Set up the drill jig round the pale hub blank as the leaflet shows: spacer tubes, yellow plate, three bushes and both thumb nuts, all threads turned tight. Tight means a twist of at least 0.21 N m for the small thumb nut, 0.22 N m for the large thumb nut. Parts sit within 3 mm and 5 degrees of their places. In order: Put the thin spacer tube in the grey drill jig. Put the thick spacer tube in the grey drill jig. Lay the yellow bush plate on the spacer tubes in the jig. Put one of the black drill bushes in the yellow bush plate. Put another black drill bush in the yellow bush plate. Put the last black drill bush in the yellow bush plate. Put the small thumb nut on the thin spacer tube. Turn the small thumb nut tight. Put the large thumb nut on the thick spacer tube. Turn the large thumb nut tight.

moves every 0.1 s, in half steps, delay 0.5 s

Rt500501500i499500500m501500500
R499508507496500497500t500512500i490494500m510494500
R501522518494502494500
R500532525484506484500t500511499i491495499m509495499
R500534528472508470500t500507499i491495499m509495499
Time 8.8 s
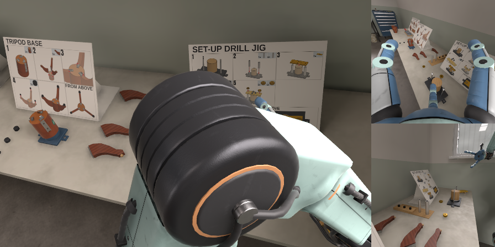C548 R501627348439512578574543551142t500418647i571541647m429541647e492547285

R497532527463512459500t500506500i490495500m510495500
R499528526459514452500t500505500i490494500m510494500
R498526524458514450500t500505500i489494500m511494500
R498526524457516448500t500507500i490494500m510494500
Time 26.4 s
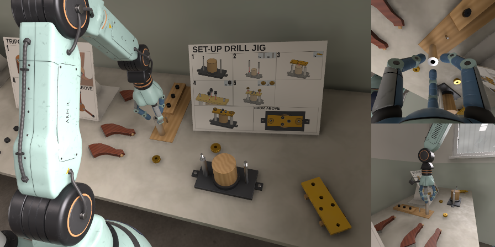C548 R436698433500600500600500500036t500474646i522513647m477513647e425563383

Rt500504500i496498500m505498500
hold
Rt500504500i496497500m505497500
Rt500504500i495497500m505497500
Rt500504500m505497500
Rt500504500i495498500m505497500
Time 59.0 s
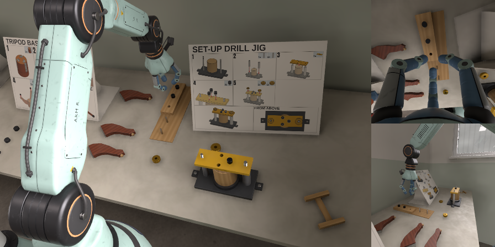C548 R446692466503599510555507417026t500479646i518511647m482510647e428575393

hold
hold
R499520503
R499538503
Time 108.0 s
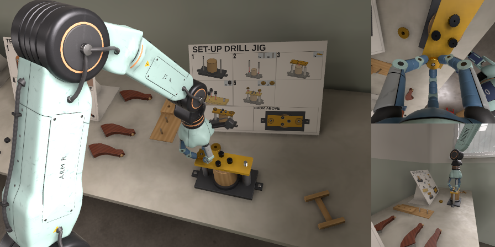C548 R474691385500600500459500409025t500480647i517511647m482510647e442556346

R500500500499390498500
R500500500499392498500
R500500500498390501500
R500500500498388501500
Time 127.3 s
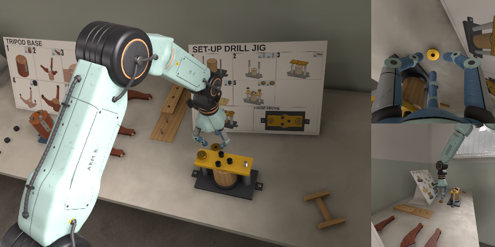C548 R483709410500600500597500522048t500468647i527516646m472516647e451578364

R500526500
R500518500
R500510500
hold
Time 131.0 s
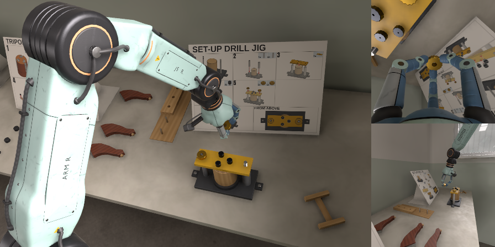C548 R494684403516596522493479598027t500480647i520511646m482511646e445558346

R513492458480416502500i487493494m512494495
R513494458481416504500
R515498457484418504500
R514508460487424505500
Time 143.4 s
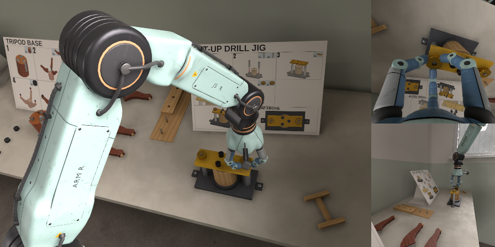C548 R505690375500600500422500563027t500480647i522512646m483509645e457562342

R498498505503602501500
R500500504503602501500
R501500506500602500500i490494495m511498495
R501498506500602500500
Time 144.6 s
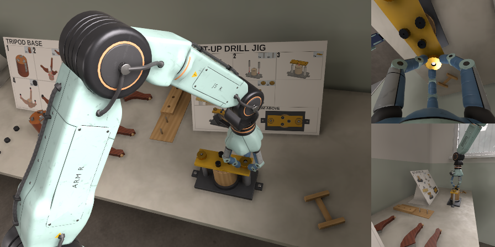C548 R504690375499600499599501513027t500479647i519512646m481508646e457562342

R506498503501602497500
R506498503502602499500
R506498503502604499500
R505498502502604499500t499512495i491491495
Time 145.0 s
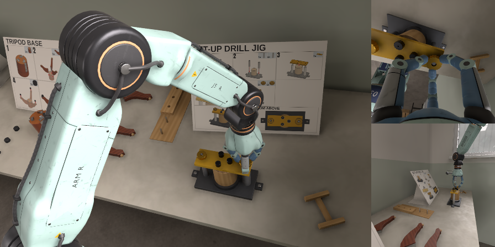C548 R504690375499600499579500439027t500480646i520512646m481509646e457562342

R505498502501598497500
R504498500499586498500
R504498500500568500500
R503498498500540500500
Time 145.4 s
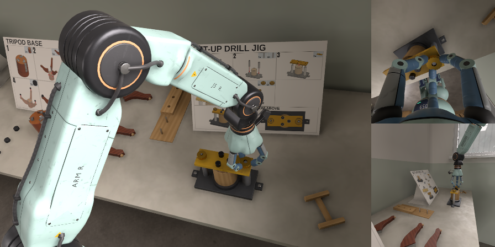C548 R504690375499600500514500401027t500480646i520512646m482509646e457562342

R503498498500514500500
hold
hold
R500500500500500500500
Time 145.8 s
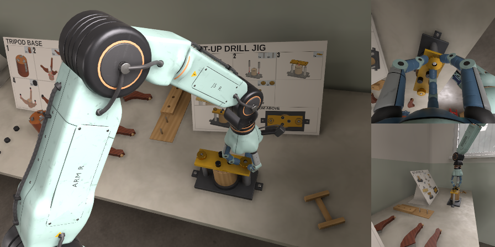C548 R504690376500600500445500417027t500481646i521512646m482510646e457562342

hold
Rt499511495i489490494m510494496
hold
R500500500500500500500
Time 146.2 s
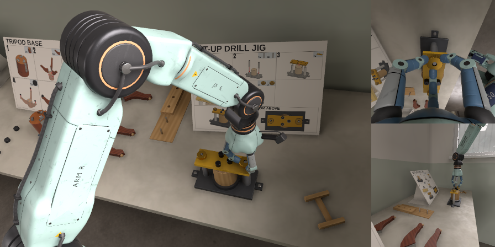C548 R504690376499600500430499429027t500481646i521512646m482510646e457562343

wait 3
R502498499500496500500t499508496i492493496m507496497
R503496498502492499500t500502499i497498499m502499499
R503496498501480497500t500499500i501501500m499501500
R503494498499462498500t500497500i503501500m498502500
R502494499500430500500t500493500i505502500m497503500
R500496500500404500500t500492500i505503500m496504500
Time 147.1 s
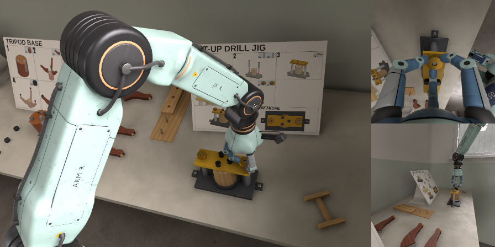C548 R504690376499600500430499429026t500481646i522512646m483510646e457562343

R500498500498394501500i501501500
R500500500498390501500
R500502500500390500500
R499500498500388500500
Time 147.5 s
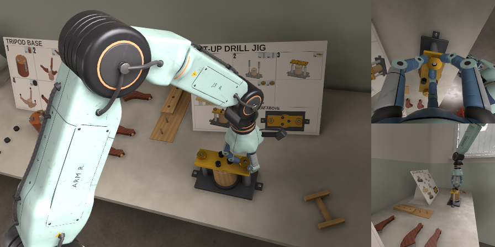C548 R505690376500600500442500418031t500479646i522513646m479511647e456562342

R500500500500392500500
R500500500500390500500
R500500500500390500500
R500500500498390501500
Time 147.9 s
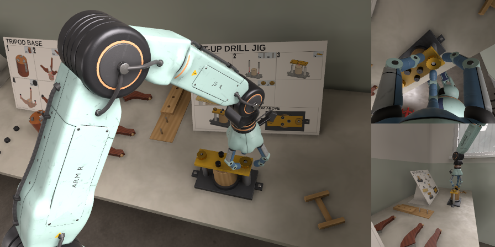C548 R505689376500600499515500401042t500471646i525515646m476514647e456562342

R500500500497390499500
R500500500500390500500
R500500500500390500500
R500500500500390500500
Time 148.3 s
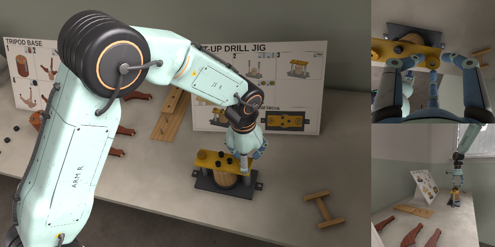C548 R505689376500600500584500446042t500471646i525514646m475515647e456562342

R500500500498390501500
R500500500498390501500
R500500500500390500500
R500500500499390498500
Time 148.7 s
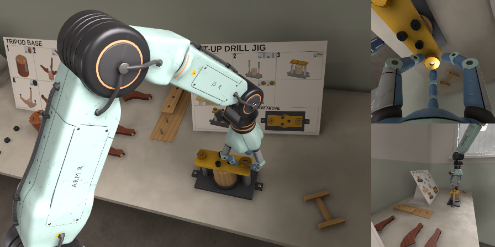C548 R505689376500600500597500525042t500471646i525514646m475515647e456562342

R500500500499390498500
R500500500498390501500
R500500500498390501500
R500500500500390500500
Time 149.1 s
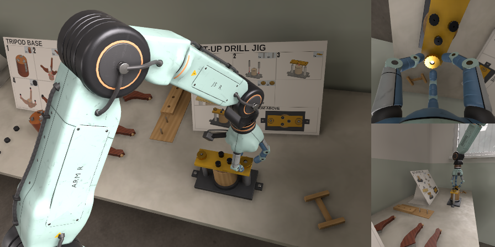C548 R505689376500600500546500589042t500471646i525514646m475515647e456562342

R500500500500390500500
R500500500499390498500
R500500500499390498500
R500500500498394501500
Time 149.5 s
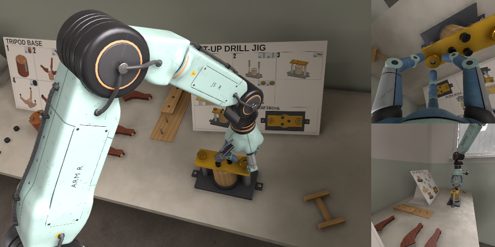C548 R505689376500600500465500594042t500471646i525514646m475515647e456562342

R500500500498410501500
R500500500500430500500
R500500500500460500500
hold
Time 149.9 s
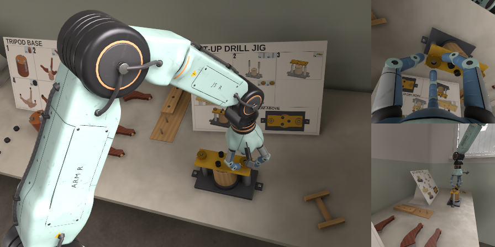C548 R505689376500600500407500536042t500471646i525514646m475515647e456561342

hold
R500502500500504500500t500505500i496498500m504497500
hold
R500504500500506500500m504497500
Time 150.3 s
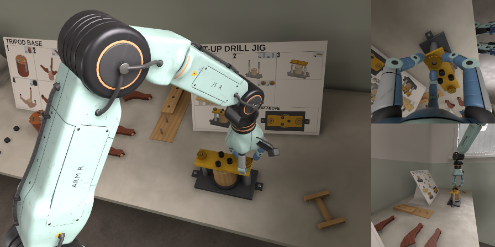C548 R505689376500600500405500470042t500471646i525514646m475515647e456562342

R500506500500508500500t500505500i501500500m505498500
R500504500500516500500i501500500m505498500
R500500500500528500500t500504500m501500500
R500500500502558499500t500505500m499500499
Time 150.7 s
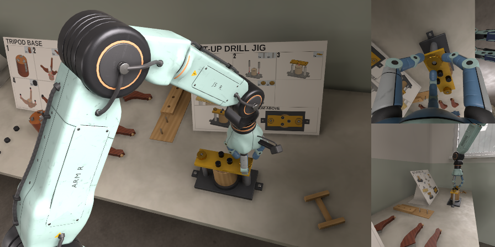C548 R505689376500600500406500465040t500472646i524514646m476514647e456562342

R500500500502586499500t500502499i497499499m504497498
R500500500500600500500t500505497i492496497m509495496
R499500498500604500500t500508496i488494495m512493495
R497500499500602500500t500510495i487493494m512493494
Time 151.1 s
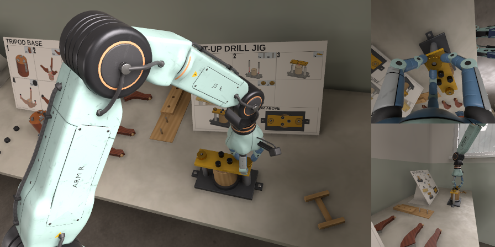C548 R505690376500600500404500472032t500479646i523513647m480512647e457562342

R498500501501602502500t500511496
R498500501501602502500t500511495i488494495
R498500501502602499500m511495495
R497500502502604499500
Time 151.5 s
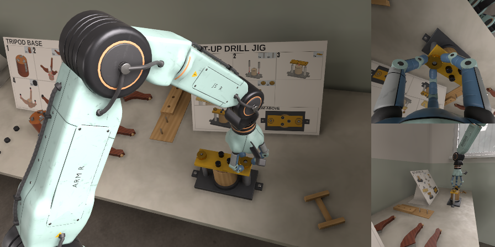C548 R505690376500600500404500529029t500479647i523512646m482510646e457562342

R497500504500602500500
R497500504501602502500
R497500504503602501500
R498500505502602499500i490494496
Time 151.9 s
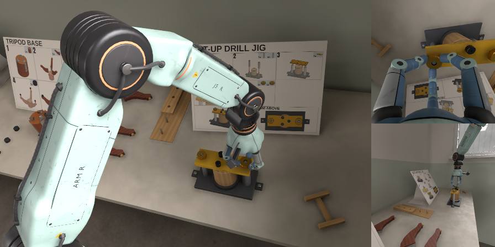C548 R505690375500600500452500588027t500479646i522511646m483508645e457562342

R498500505502604499500
R499500507502604499500
R501500506502602499500i491493496m513497495
R501500506502602499500
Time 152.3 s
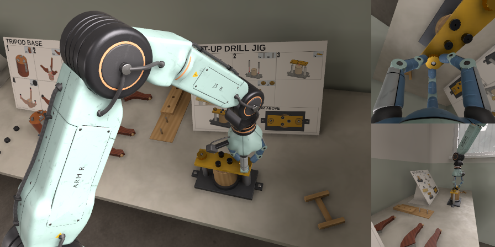C548 R505691375500600499528501596027t500479646i521511645m483507645e457562342

R502500508502602499500
R502500508502602499500
R504500507502604499500i492492496m514496494
R504500507502604499500
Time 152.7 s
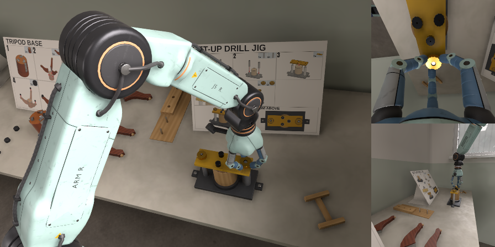C548 R505691375500600499587500549027t500479646i520511646m482507646e457562342

R506500506502602499500
R506500506502602499500
R506500506502602499500
R507500505501602497500
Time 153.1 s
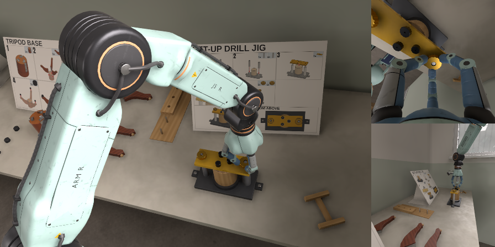C548 R504691375500600499597500474027t500479646i520511646m482508646e457562342

R506500503501604497500
R506500503501604497500i491491495m514494494
R507500501502600499500
R507500501502586499500
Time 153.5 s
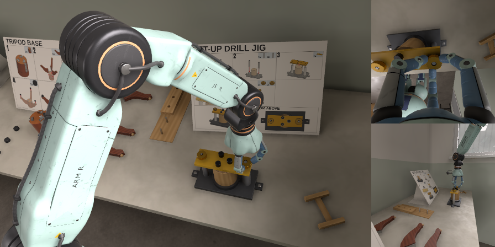C548 R504691375499600499550500414027t500480646i521511646m482509646e457562343

R507500501502568499500
R504500500501540497500
hold
R504500500500502500500
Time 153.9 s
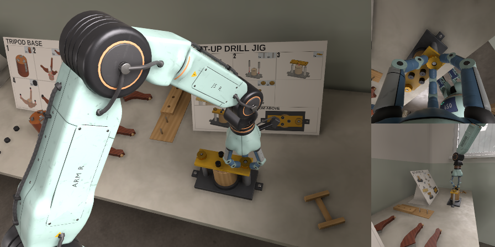C548 R504691376499600499475499403027t500480646i521511646m483509646e457562343

hold
hold
R500500500500500500500
Rt500509496i489491494m512493493
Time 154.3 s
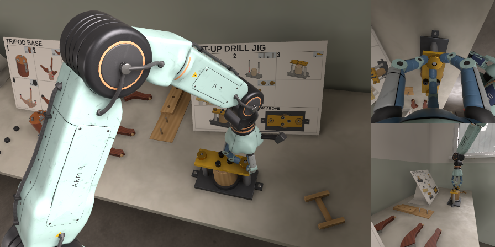C548 R504691376500600500431500428026t500480646i522511646m483509646e457562343

hold
hold
R500500500500500500500
Rt500510496m511493494
hold
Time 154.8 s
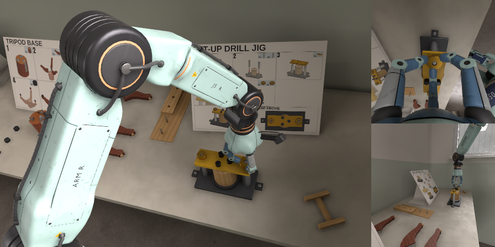C548 R504691376499600500430499429026t500480646i523511646m484509646e457562343

hold
Rm510494495
R503498498500496500500t500505498i494496498m505497498
R506498499500490500500t500499500i501500500m499500500
R506496499501478497500t500498500i502501500m498501500
R503494498501462497500t500495500i504501500m498502500
R502496499500432500500i504502500m499502499
R500498500498406501500i501500500
R500498500498394501500
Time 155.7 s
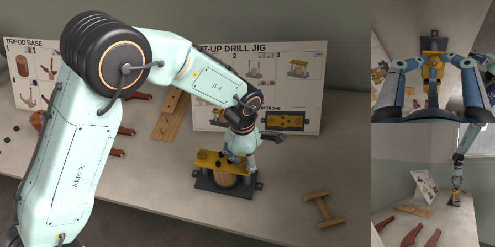C548 R504691376499600500430499428027t500480646i522511646m483509645e457562343

R500500500500390500500
R502500499500388500500m501500499
R502500499500390500500i499500500m502500499
R501500502500390500500
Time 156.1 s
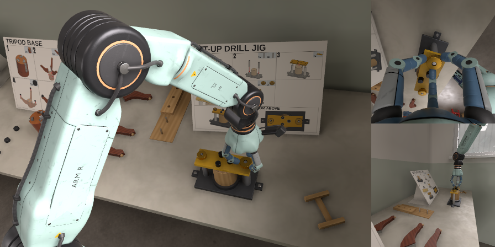C548 R505690376500600500456500410036t500475646i525512646m478511646e457562342

R500500500498390501500
R500500500497390499500
R500502500500390500500
R500502500500390500500
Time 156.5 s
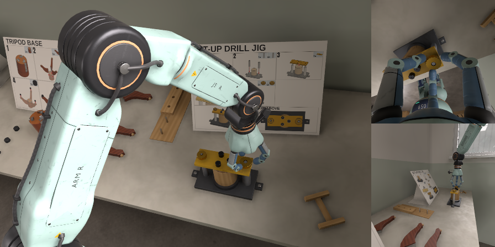C548 R505690376500600500536500407037t500474646i525512646m478512646e456562342

R500500500500390500500m500499500
R500498500500390500500
R500500500498390501500
R500500500497390499500t500498500i500501500m498501501
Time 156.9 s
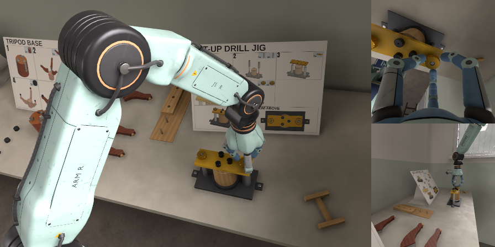C548 R505689376500600499593500464035t500474646i525512646m479512645e456562342

R501500502500390500500m498502501
R500500500500392500500
R500500500498392501500i500501500m498502501
R500500500497390499500
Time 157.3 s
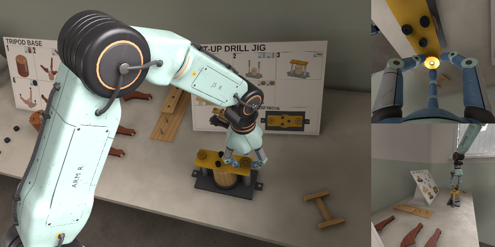C548 R505690376500600500589500545035t500474646i525512646m479512645e456562342

R500500500500388500500i500501501m498501501
R500500500500390500500t500499500
R500500500500390500500
R498500501499390498500
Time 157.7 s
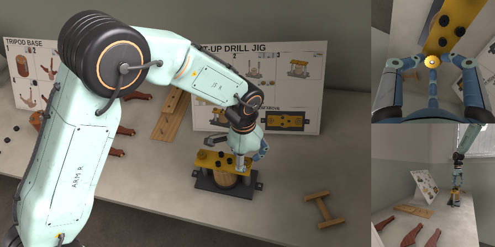C548 R505690376500600500527500596038t500472646i524513646m478513646e456562342

R500500500499390498500
R500500500498390501500
R500500500498392501500
R500500500500408500500
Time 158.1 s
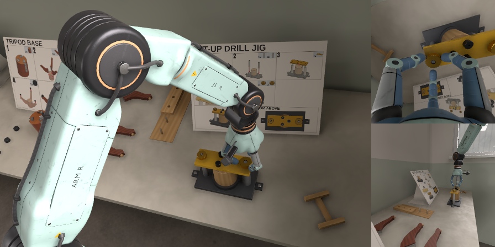C548 R505690376500600500446500584040t500472646i525514647m476514647e456562342

R500500500500430500500
R500500500500462500500
hold
hold
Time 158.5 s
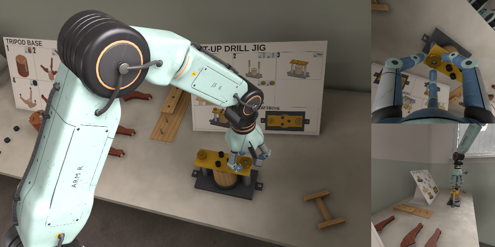C548 R505690376500600500401500517041t500471646i525514647m476514647e456562342

hold
R500502500500502500500t500504500i495497500m504498500
R500504500500504500500
R500504500500506500500t500504500i494497499m505497500
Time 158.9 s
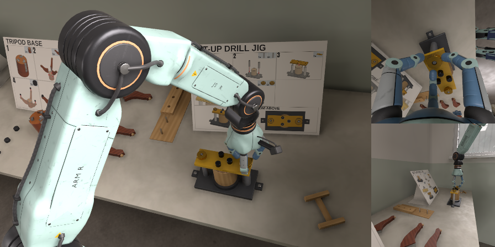C548 R505690376500600500406500465041t500471646i525514647m476514647e457562342

R500504500500508500500t500504500i499500499m505497500
R500504500500516500500t500504500m504497500
R501502502500528500500t500504500m500500499
R500502500500556500500t500504500m500500499
